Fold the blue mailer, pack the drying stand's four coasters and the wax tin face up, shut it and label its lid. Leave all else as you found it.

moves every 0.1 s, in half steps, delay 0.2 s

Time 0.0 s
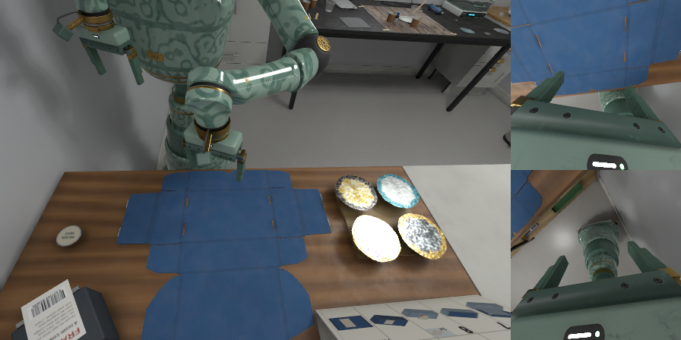C552 R409591400500600501404500529110e387468416 L481610338500600500404500529110e534558387

hold
B500502503
B499509509
B498518518
L506500500 B497526526
B496533534
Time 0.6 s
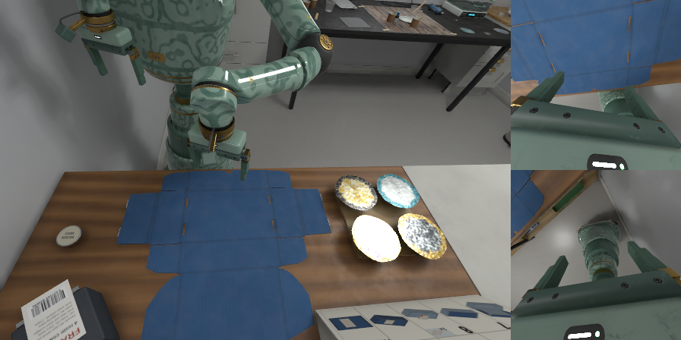C552 R410591400500600500404500528110e389468415 L483610338500600500404500528110e536558388

B494539539
R500498503 B494543543
B494544545
L501500501 B494543544
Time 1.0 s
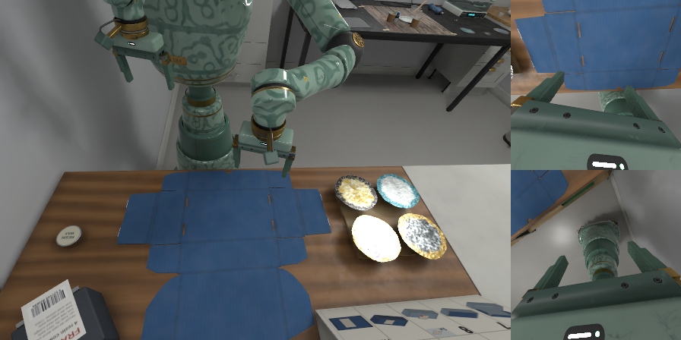C552 R433591395500600501402500518110e407468409 L513610342500600500402500517110e556558396

B494541541
B495536536
B496530530
B497522522
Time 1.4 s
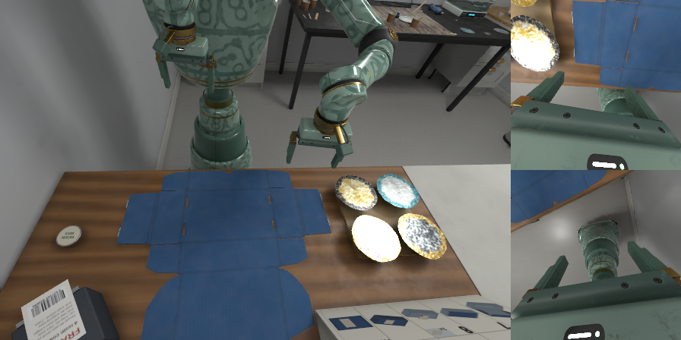C552 R460591393499600501400499505110e433468404 L546610350500600500400500505110e582558409

B499512513
hold
hold
hold
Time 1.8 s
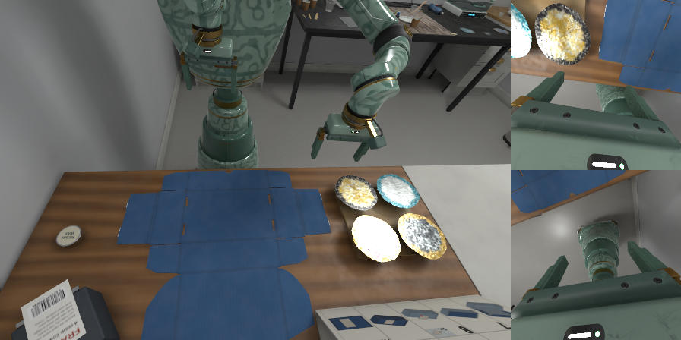C552 R472591394499600500400499500110e446468403 L560610355499600500400499499110e595558418

hold
hold
hold
hold
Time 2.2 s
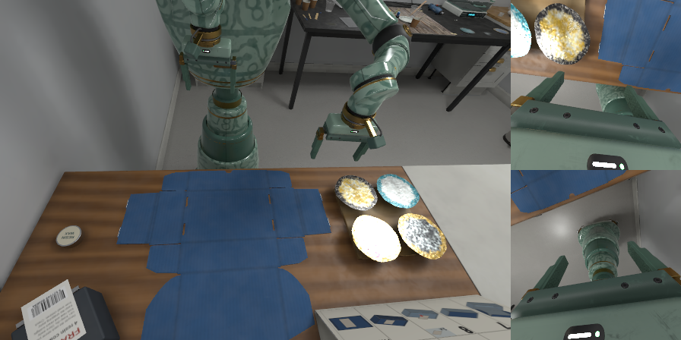C552 R472591394500600500400500500110e447468403 L559610355500600500400500499110e595558418

R501500501
R511500502501508496500
R527498503505522488500
R547496502509540478500
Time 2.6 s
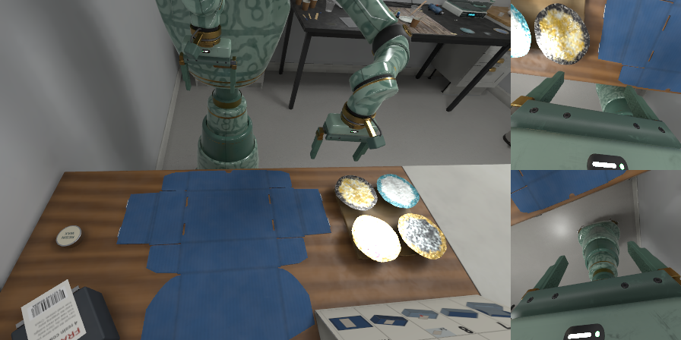C552 R472591394500600500400500500110e447468403 L559610355500600500400500499110e595558418

R568494496515558468500
R586488488519574461500
R598478475527592455500
R604468456534608450500
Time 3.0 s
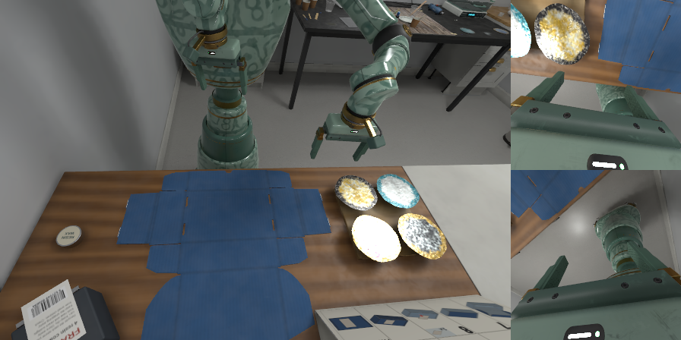C552 R483590394518598506407515534110e443470399 L559610355500600500400500499110e595558418

R598458430543622447500
R581454404550632445500
R557456377556640443500
R525466353562648443500
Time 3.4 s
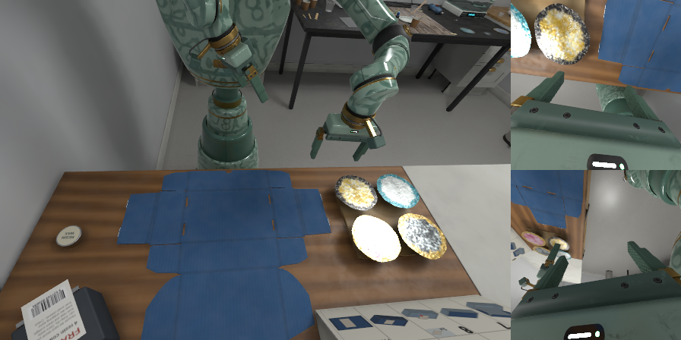C552 R504584382554584500468521593110e434476391 L559610355500600500400500499110e595558418

R485482341566650444500e427570459
R444504342568650445500e423576463
R407528352567646450500e429578471
R380548373564642453500e434570481
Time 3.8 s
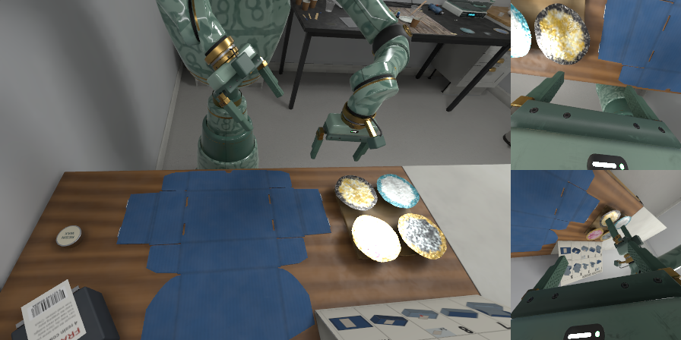C552 R508578356567568471557478579110e422488382 L559610355500600500400500499110e595558418

R365566402559634459500e440570486
R360574431553626465500e444564493
R360578458548614473500e455558497
R374574481540598479500e459550501
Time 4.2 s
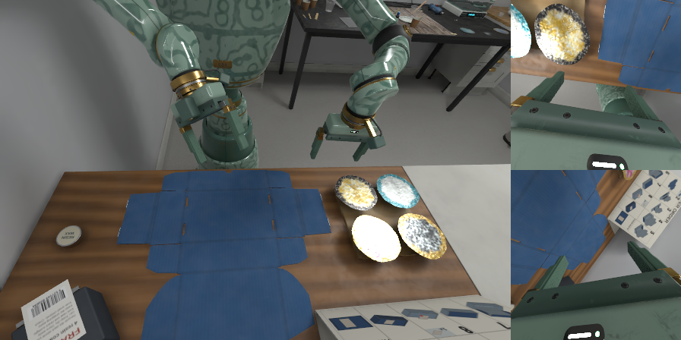C552 R482590328539571442571436469110e408503377 L559610355500600500400500499110e595558418

R395564497532582486500e465540503
R417550506525564490500
R441536509518544495500
R466520507510526498500
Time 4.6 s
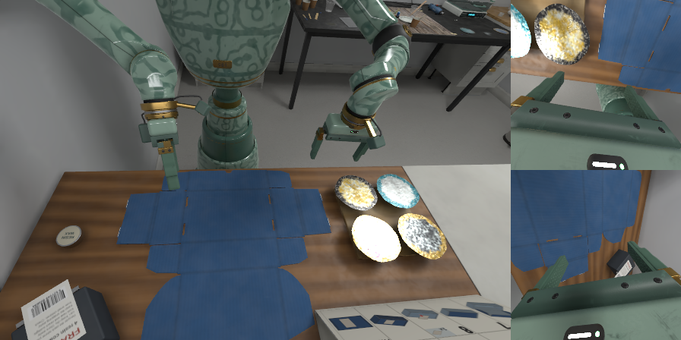C552 R460603324514582445528443422110e399513377 L559610355500600500400500499110e595558418

hold
hold
hold
hold
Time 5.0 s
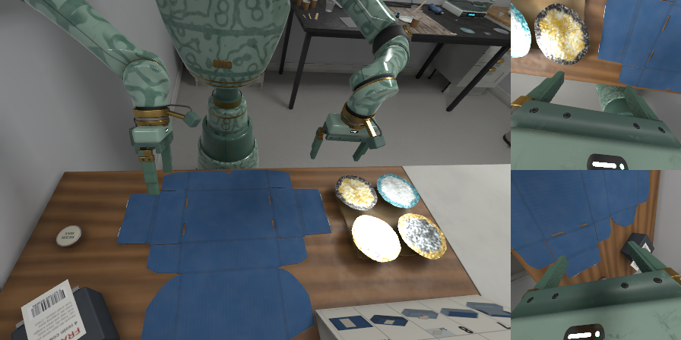C552 R452608326505587450508450414110e397516378 L559610355500600500400500499110e595558418

hold
hold
R501498501
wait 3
Re483524504
Re468552509
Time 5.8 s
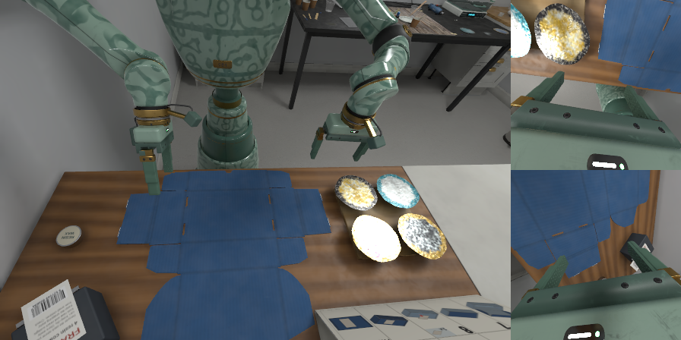C552 R452608326505587450509450414110e397516378 L559610355500600500400500499110e595558418

Re460570515
Re464578519
Re469580523
Re477582525
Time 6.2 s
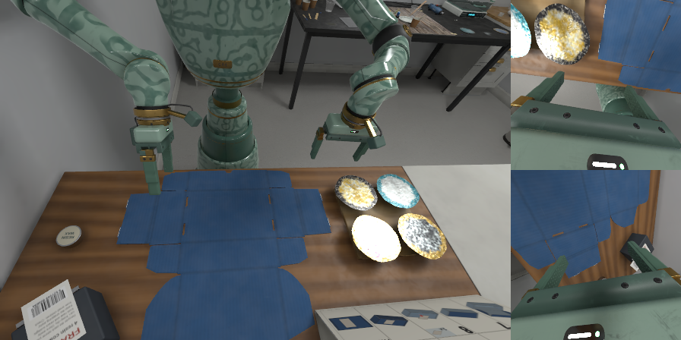C552 R452607326505587450509450414110e392524379 L559610355500600500400500499110e595558418

R497500500e483582528
Re492580530
Re499580531
Re507580534
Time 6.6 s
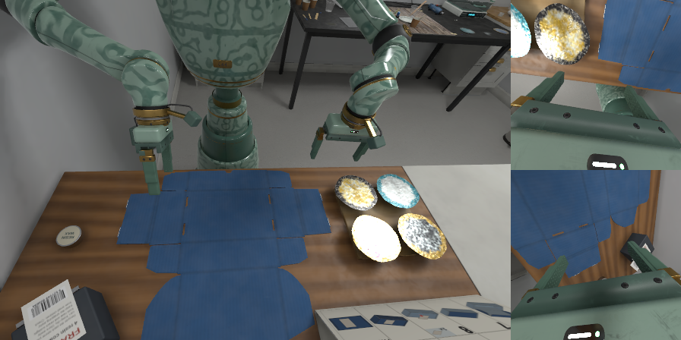C552 R452607326505587450509450414110e387541384 L559610355500600500400500499110e595558418

R500500500e515578535
Re522576539
Re530576541
Re539572540
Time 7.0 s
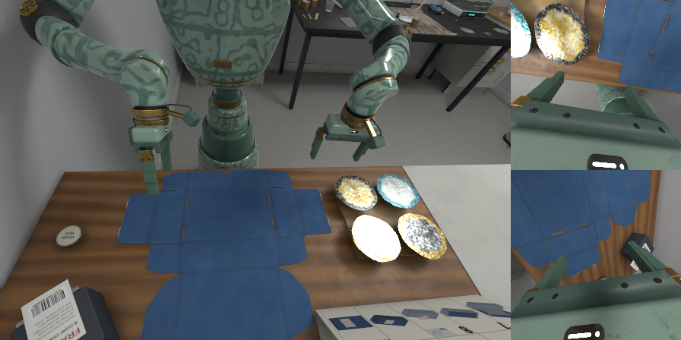C552 R452607326505587450509450414110e388557391 L559610355500600500400500499110e595558418

R501500501e548570543
R501500501e555566544
R501500501e563558543
R501500501e572552543
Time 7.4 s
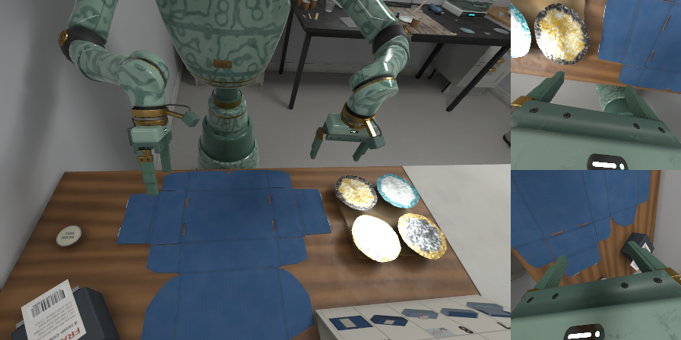C552 R452607326505587451509450414110e396572399 L559610355500600500400500499110e595558418

R501500501e564540536
R501500501e538520521
hold
hold
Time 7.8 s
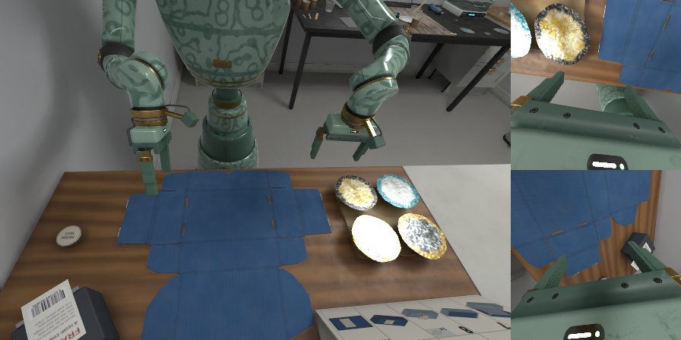C552 R452608326505587451508450414110e409583408 L559610355500600500400500499110e595558418

hold
hold
R501506501e499508499 L500506500e507494495
R500524500501500499500e496524496 L500522500e517490491
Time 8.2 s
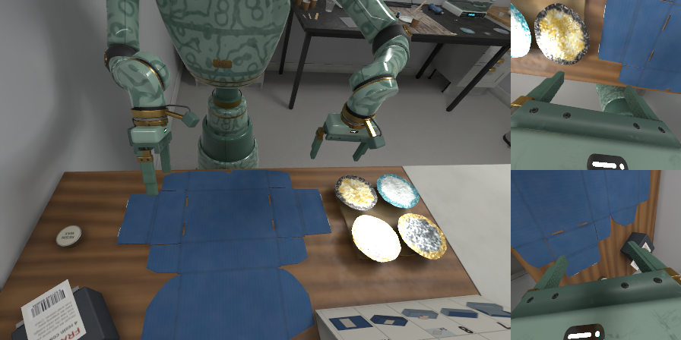C552 R452608326504587450508450414110e410583409 L559610355500600500400500499110e595558418

R500540500e494540495 L500538500e521498486
R500546500e494546495 L500544500e519510488
R500540500e495546493 L500540500e515514489
R500524500e497532494 L500524503e512506492
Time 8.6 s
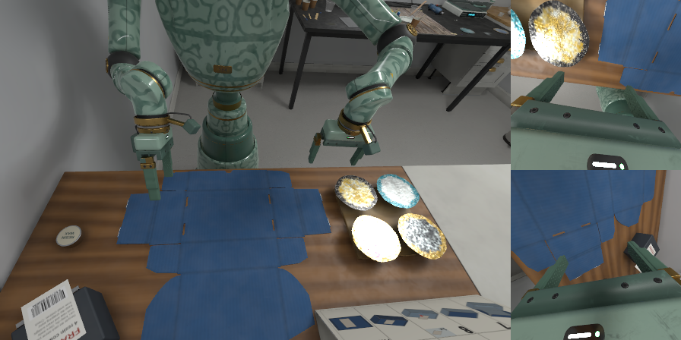C552 R452612326505587451508450414110e410588408 L559615355500600500400500500110e597558416

R500506500e497512497 Le507496495
hold
R500498503
hold
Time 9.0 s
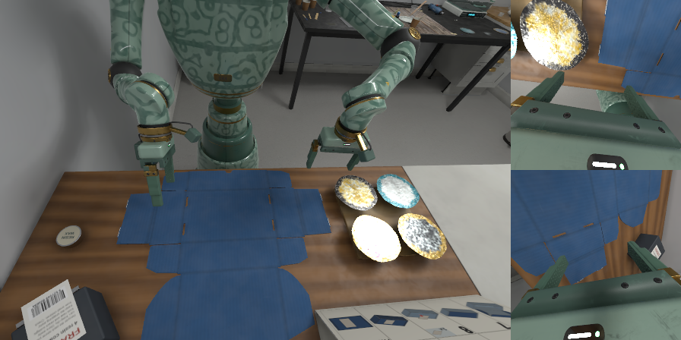C552 R452618325505587451508450414110e409595407 L559620355500600500400500499110e600559415

hold
R478526464499500501460 L490518454484498499460
R457552429499500501460 L478536408472496499460
R441566410499500499460 L471546385464494498460
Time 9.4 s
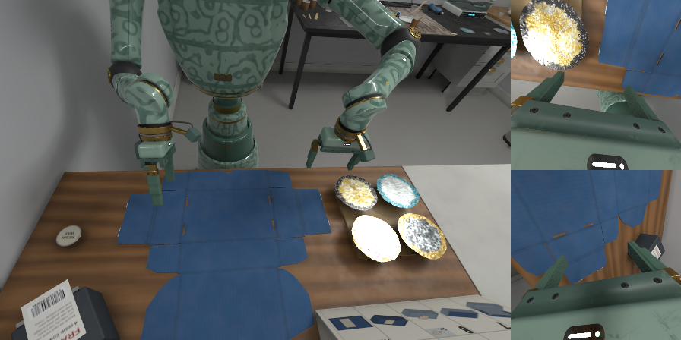C552 R452618326505587451508450414110e409594407 L559621355500600500400500499110e600559415

R443566408499500499460 L471544385462494498460
R444564412499502499460 L473542390460494499460
R449558419497502500470 L476542389462494498470
R465538449497500500500 L474544388460494496500
